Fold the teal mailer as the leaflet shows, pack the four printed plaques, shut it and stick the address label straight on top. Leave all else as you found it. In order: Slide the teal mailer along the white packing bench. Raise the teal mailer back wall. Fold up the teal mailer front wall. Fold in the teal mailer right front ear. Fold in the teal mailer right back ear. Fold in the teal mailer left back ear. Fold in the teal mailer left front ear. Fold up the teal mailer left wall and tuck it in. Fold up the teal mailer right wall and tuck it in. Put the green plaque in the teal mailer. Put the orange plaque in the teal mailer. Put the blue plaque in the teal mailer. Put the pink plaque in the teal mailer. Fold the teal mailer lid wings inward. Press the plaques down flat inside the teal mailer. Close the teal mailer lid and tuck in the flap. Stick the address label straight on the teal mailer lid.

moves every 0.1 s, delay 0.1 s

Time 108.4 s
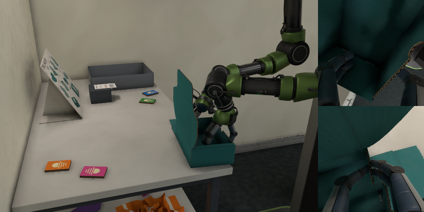C523 R526633520442582501504501600000t500492643i512505645m488506645e639567557 L552636479485598484583521552082t500551645i512452647m488451646e626565454

hold
hold
hold
L500502497499495499500
L501502495498492498500
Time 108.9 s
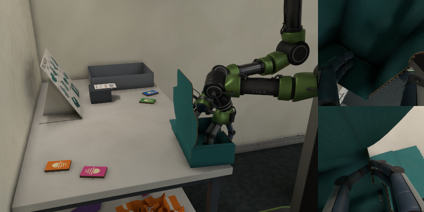C523 R526633520442582501504501600000t500493643i512505645m488506645e639567557 L552636479488598482579520559081t500551645i512452647m488452646e626565454

L501502495498492498500
hold
L500502495
hold
hold
L503503493498505500500
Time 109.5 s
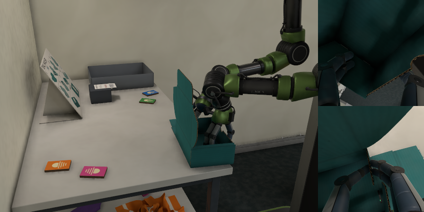C523 R526633520442582501504501600000t500492643i512505644m488507645e639567557 L552636479490598480576520562081t500551645i512452647m488454646e625565454

L506504491497513501500
L509504488495521502500
L510505487495526503500t500501501i500496500m500492501
L510505485495529502500t500502500i500498500m500494500
L510504483495531502500t500505500i500496500m500489500
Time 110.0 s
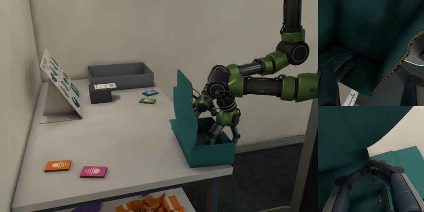C523 R526633520442582501504501600000t500492643i512505644m488507645e639567557 L555637476480596480590526534082t500551646i512450647m488453647e630566453

L507503484496526502500m500491500
L505502489497516501500m500492500
Lt500501500m500495500
hold
Lm500498500
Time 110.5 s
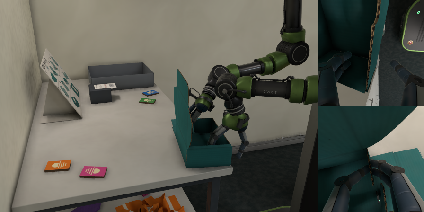C523 R526633520442582501504501600000t500492643i512505644m488507645e639567557 L557638472474595482595529511091t500554646i512448647m488444647e634567452

R499501500500500500500 L499501500500500500500m500499500
Lm500500499
Lm500501500
Lm500502500
Lm500503500
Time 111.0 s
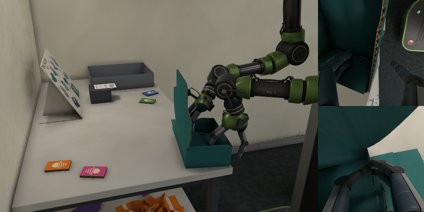C523 R525633520442582502504501600000t500492643i512505645m488507646e639567557 L556638472473595482595529511092t500554646i512448647m488443646e635567452

R500502500 Lm500504500
L502499497500505500500
L503499493500512501500m500504501
L504499488500520501500m500504501
L505499485499526501500m500504501
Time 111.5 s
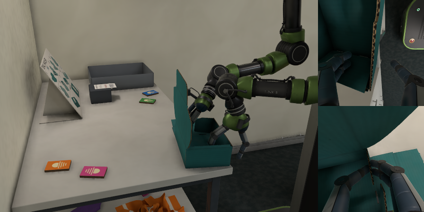C523 R525633520442582502504501600000t500492643i512505645m488507646e639567557 L557637471471595486596529499090t500554646i512448647m488445647e637567451

L504499485497528500500m500504500
L503500486496526499500m500504500
L502500490497518498500m500504500
L501500495498510499500
hold
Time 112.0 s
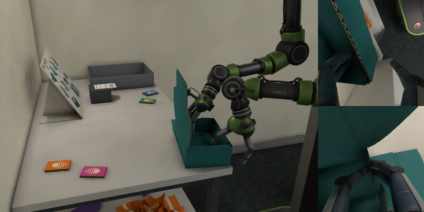C523 R525633520442582502504501600000t500492643i512505645m488507646e639567557 L557637466468595493590528467090t500554646i512448647m488446646e640568450

hold
Lm500504500
L501500499500499500500
R500503500 L500500499500501500500t500495500i500505500m500507500
R500506500 L497499496499507499500m500506500
R500509500 L494498493498515497500t500495500
R500512500 L491497491497521495500t500495500i500505500m500501501
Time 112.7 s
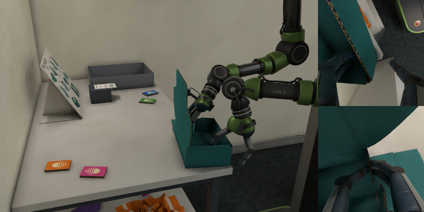C523 R525633520442582502504501600000t500492643i512505645m488507646e639567557 L557637465468595494588527461083t500550646i512451647m488448646e640568450

R500514500 L489496490495525494500t500495500i500505500
L488496491494526494500t500495500i500505500
L488497492494527495500t500495500i500505500
Rt500525485m500477488 L487498493494527496500t500495500i500505500m500499500
L487499494493527497500t500495500i500505500
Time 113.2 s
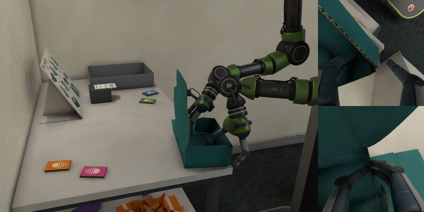C523 R525633520441581502504501600000t500493643i512505645m488506645e639567557 L553635462474597498569517429073t500543646i512458647m488448647e636567451

L488499495493527498500t500495500i500505500
L488500496493527498500t500495500i500500499
L489501497493527498500t500495500i500499500
L489502498493526499500t500495500
L490503500494524500500t500495500
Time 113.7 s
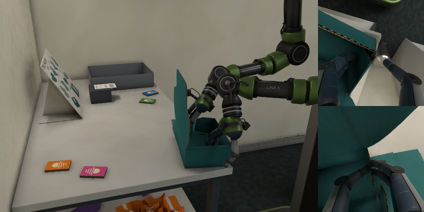C523 R525633520441581502504501600000t500493643i512505645m488507645e639567557 L548635460477597498535507407065t500535646i512459646m488447647e636567451

L491503501495520500500t500495500
L493503502496515500500t500495500i500501500
L495504503497510500500t500495500i500501500
L497504504t500495500
L498504504t500495500i500501500
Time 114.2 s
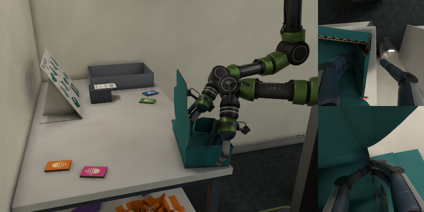C523 R525633520441581502504501600000t500493643i512505645m488507645e639567557 L546636460476597498510500401058t500528646i512458647m488447647e637567451

L498504505t500495500
L498505504t500495500
L498505504t500495500
L498505504t500495500
L498504504t500495500
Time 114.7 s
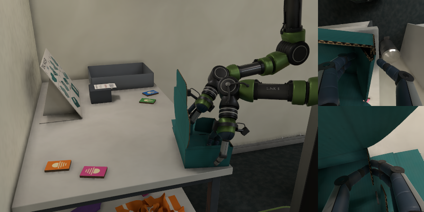C523 R525633520441581502504501600000t500493643i512505645m488507645e639567557 L545638462476597498510500400050t500520646i512458647m488447647e636567452

L498503503t500495500
L499503502t500495500
Lt500495500
L499502500t500495500
Lt500492496i500507499m500507500
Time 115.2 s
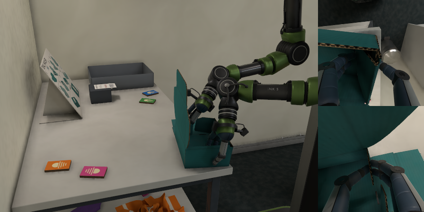C523 R525633520441581502504501600000t500493643i512505645m488507645e639567557 L545639463476597498510500400044t500514646i512458647m488447647e635567452

L498502500t500482490i500517498m500517500
L498502500t500473483i500526495m500526498
L498501501500501500500m500521498
Lt500473486i500524494m500518497
Lt500476488i500525493
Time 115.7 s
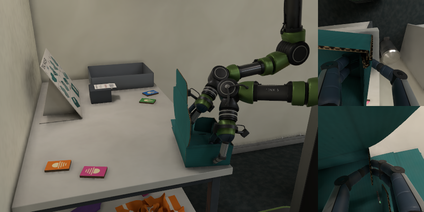C523 R525633520441581502504501600000t500493643i512506645m488506645e639567557 L546639462476597498510500400018t500504640i512468646m488469646e636567452

hold
hold
Lm500510497
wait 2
L497499504
L498499503
L499499502500499500500
L500500500
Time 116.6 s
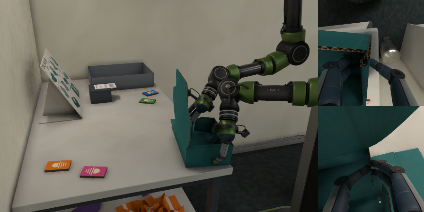C523 R525633520441581502504501600000t500493643i512506645m488506645e639567557 L546639462476597498509500400014t500502642i512470646m488471646e636567452

L500500500
Lt500480488m500511497
hold
hold
L500502501
L500505502
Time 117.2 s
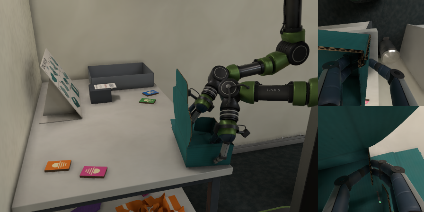C523 R525633520441581502504501600000t500493643i512506645m488506645e639567557 L546639462476597497511500401014t500501642i512470646m488470646e636567452

L499508502t500481490i500524493m500512497
L499510502
L499510502
L499511502
Lt500479486i500522494m500511498
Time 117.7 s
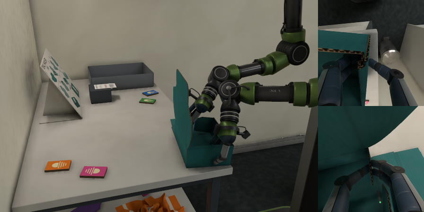C523 R525633520441581502504501600000t500493643i512506645m488506645e639567557 L546640461476597498511500401012t500500642i512470646m488471645e636567452

L499510502500500499500
hold
hold
R501514501 L500503501
L501498500500500500500
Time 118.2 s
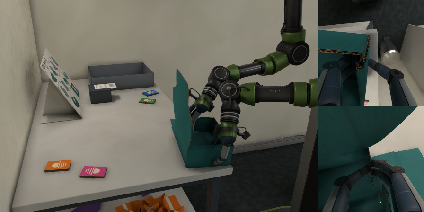C523 R525633520441581502504501600000t500493643i512506645m488506645e639567557 L546641461476597499511501401012t500499641i512470645m488471645e636567451

L501498500
L500498500
hold
hold
hold
Lt500477486i500527492m500515496
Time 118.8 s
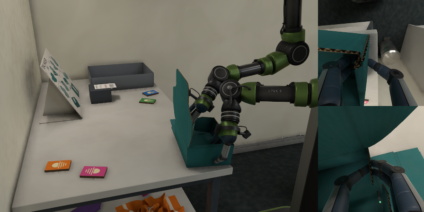C523 R525633520441581502504501600000t500493643i512506645m488506645e639567557 L547640461475597499511502401012t500499641i512469646m488470646e637568451

L500499500500499500500t500488494i500514497m500508498
R501515501 L502497500500497500500t500501500i500501500m500500501
L505494502502490500500t500502499i500499500m500499500
L510491503505480501500t500503499i500499500m500499500
L513491505509470502500t500503499i500498499m500498499
L514494507511462503500t500513501i500493499m500494499
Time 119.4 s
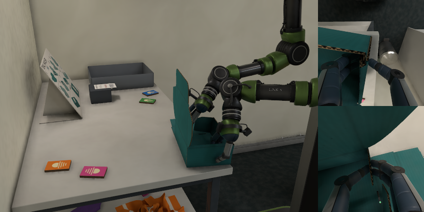C523 R525633520441581501504501600000t500493643i512505645m488506645e639567557 L549637462475597499526505404019t500503642i512466647m488465647e638568451

L514497509512458503500t500535502i500485500m500484499
L512499512511455503500t500543502i500479500m500474499
L511500514510454504500t500530502i500485501m500475499
L508500515510454506500t500513501i500494500m500485499
L506500516510454506500i500502500m500500501
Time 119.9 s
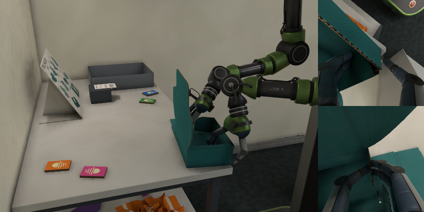C523 R525633520441581502504501600000t500493643i512505645m488506645e639567557 L555636467469595496577523440086t500545645i512446647m488437646e639568451

L502499517509454505500i500505500m500506501
L498499518508453502500i500507500m500507501
L494498517506452499500i500507500m500507501
L491497515505454495500m500507501
L488497512503458492500
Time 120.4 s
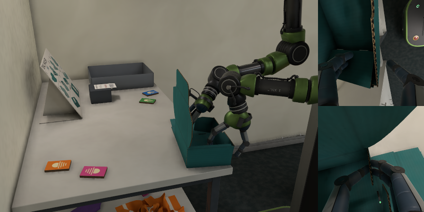C523 R525633520441581502504501600000t500493643i512505645m488506645e639567557 L556635474470594485595531506082t500546646i512453647m488440646e634567452

L489498509502469492500m500506501
L493499504501482495500
L497500501
hold
hold
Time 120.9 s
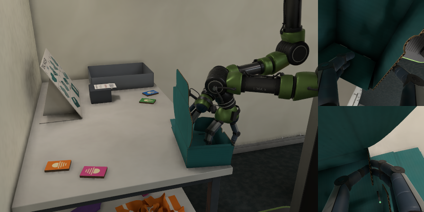C523 R525633520441581501504501600000t500493643i512505644m488506645e639567557 L553634477484596479589523538080t500546646i512455647m488443647e627565454

hold
Lm500502500
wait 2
Lm500501500
Lt500517500i500517500m500517500
Lt500509503i500517501m500521501
Lt500509502i500516500m500518500
Lt500508501i500515500m500511500
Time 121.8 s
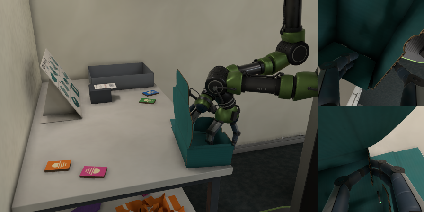C523 R525633520441581501504501600000t500493643i512505644m488506645e639567557 L553634477484596479589523539076t500557647i512469647m488459647e627565454

Lt500511499i500512499m500508499
Lt500512498m500508498
Lt500511498m500509498
Lm500509498
Lm500509498
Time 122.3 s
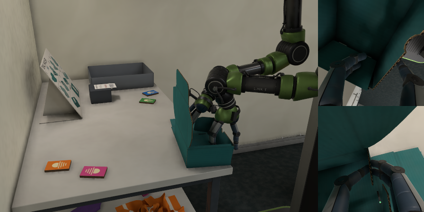C523 R525633520441581502504501600000t500493643i512505644m488506645e639567557 L553634477484596479589523539079t500573646i512482646m488472645e627565454

Lm500509498
Lm500508497
Lm500508497
Lm500508497
hold
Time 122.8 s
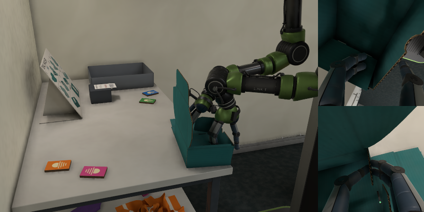C523 R525633520441581502504501600000t500493643i512505644m488506645e639567557 L553634477484596479589523539075t500575646i512482646m488484641e627565454

hold
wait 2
L498501500
hold
hold
R501516501 L491499498501499499500
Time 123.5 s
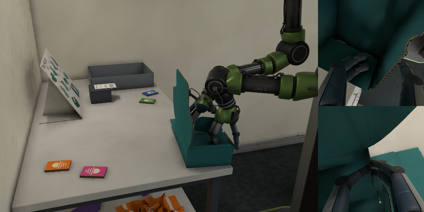C523 R525633520441581502504501600000t500493643i512505644m488506645e639567557 L553634477484596479589523539072t500575646i512482646m488489640e627565454

R501517501 L483498496501498499500
R501518501 L477497494501497499500
L477497494
L480498494500499499500
L485499495
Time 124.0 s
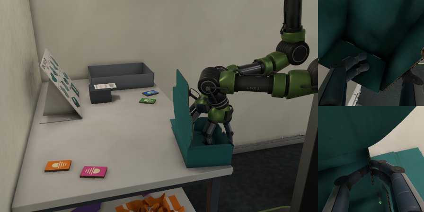C523 R525634520441580502504501600000t500493643i512505644m488506645e639567557 L546633475485597480588522542072t500575645i512482646m488490639e620563455

L490500497500500499500
Lt500499500
Lt500498500
Lt500497501
Lt500496501
hold
L498500498500500500500
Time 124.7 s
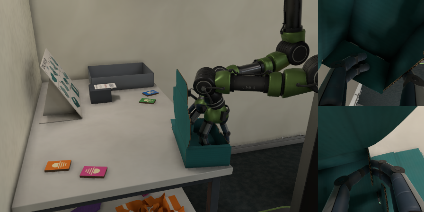C523 R525634520441580502504501600000t500493643i512505644m488506645e639567557 L544633474486597480588521541070t500573645i512482646m488490639e618562455

R502519501 L498500496
L499501493500501501500
L500502491
L501503490t500503500
L501504490500500500500t500505500
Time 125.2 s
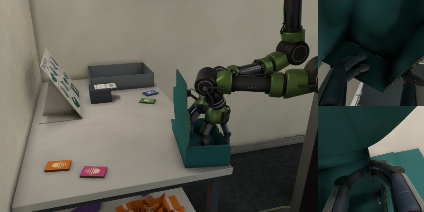C523 R525634520440580501504501600000t500493642i512505644m488506645e639567557 L544632472484597480589523540070t500574645i512482646m488491639e619563454

L501504492t500503500
Lt500502500
Lt500497501
Lt500497501
R502518500
hold
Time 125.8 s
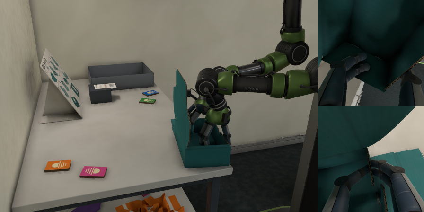C523 R525634520440580501504501600000t500493642i512505644m488507645e639567557 L544633471484597481589523540074t500578645i512482646m488491639e620563454

L501503495500500500500
R502519500 L503504494499507502500
R502520500 L506505493498515504500m500497501
L508505492496523505500m500498501
L510505492496529505500
L509505492496531503500
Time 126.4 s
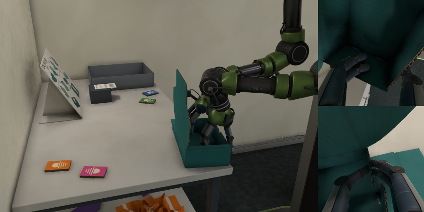C523 R525634520440580501504501600000t500493642i512505644m488507645e639567557 L545633470475595482593529521074t500577645i512482646m488490639e626565453

L507505493497523501500
hold
hold
hold
hold
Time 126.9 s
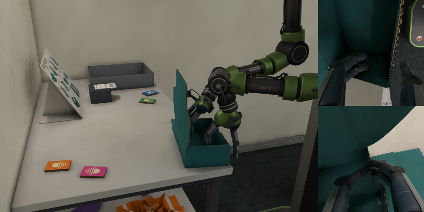C523 R525635520440580501504501600000t500493642i512505644m488507645e638567557 L547634470468594487595532496075t500577645i512482646m488487640e629566453

R498501499500500500500 L498501499500500500500
hold
hold
hold
hold
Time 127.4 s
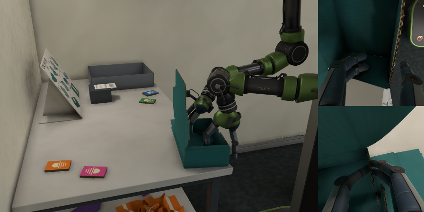C523 R524634520440580502504501600000t500493643i512505645m488507646e639567557 L546634470468594487595532496075t500577645i512482646m488488640e630566453

R503511501500500498500 L505502497499505500500
R505518501500500497500 L507504495498510499500
R505519501 L507505494497519498500
R505519501500500497500 L506506494496526497500
L505507495495531496500
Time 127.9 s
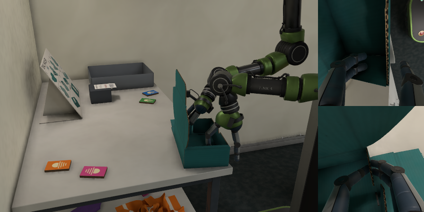C523 R524635520440580502504501600000t500493642i512505644m488507646e638567557 L548634469467594491592530477076t500577645i512482646m488485641e631566452

L503507495495533495500
L501507496494533494500
L500506496493533494500
L499506496492533494500
L498506496491532494500
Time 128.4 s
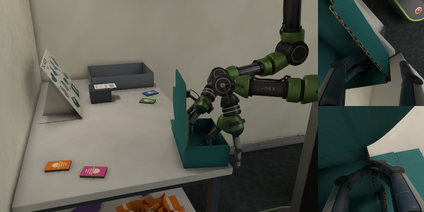C523 R524635520440580502504501600000t500493642i512505644m488507646e638567557 L549637467471596498572520433076t500577645i512482646m488486641e633567453

L497506496491532494500
L496506496490532495500
L496506496489532496500
L495506496489531497500
L495506497489529498500
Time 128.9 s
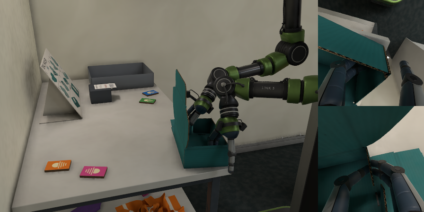C523 R524635520440580502504501600000t500493642i512505644m488507646e638567557 L548639465477597496533504406075t500577645i512482646m488487640e633567453

L495506497491525498500
L497504498494516499500
L498503499497508500500
hold
hold
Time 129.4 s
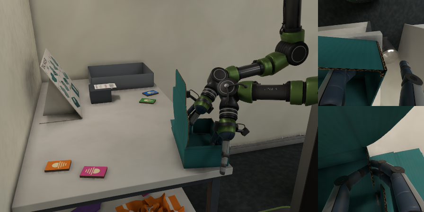C523 R524635520440580502504501600000t500493642i512505644m488507646e638567557 L547640465476597493510495401075t500577645i512482646m488487640e635567453

L499501499
hold
Lt500496500i500518494m500509502
Lt500494501
Lt500477506i500499501m500507502
Lt500466506i500494501m500501503
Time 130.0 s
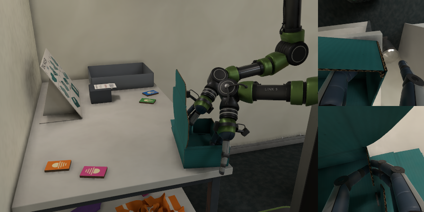C523 R524635520440580502504501600000t500493642i512505644m488507646e638567557 L547640465476597493509495401065t500571646i512489645m488490643e635567453

Lt500466504i500504501m500511497
Lt500466499i500517493m500517493
Lt500467495i500516494m500517493
Lt500469492i500520490
Lt500477491i500519489
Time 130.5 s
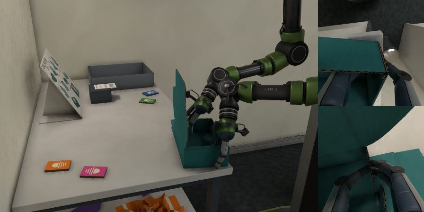C523 R524635520441580502504501600000t500493642i512505644m488507646e638567557 L547640465476597493509495401010t500520649i512493644m488494644e635567453

Lt500470486i500519489
hold
Lt500471485i500519489
Lt500471485
hold
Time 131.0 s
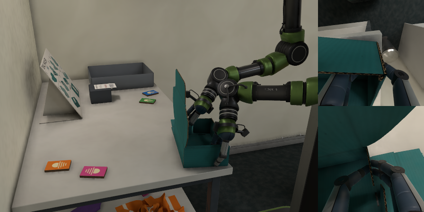C523 R524635520441580502504501600000t500493642i512505644m488507646e638567557 L547640464476597492510495401005t500516647i512494644m488494644e635567453

hold
L500502501
L500505501
L500508500
L501510500
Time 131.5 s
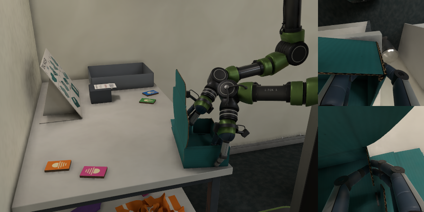C523 R524635520441580502504501600000t500493642i512505644m488507646e638567557 L547641464476597492510495401004t500515647i512494643m488494644e635567453

L501511500
L501513501
L501513501
Li500508496
Li500513494
Li500516493
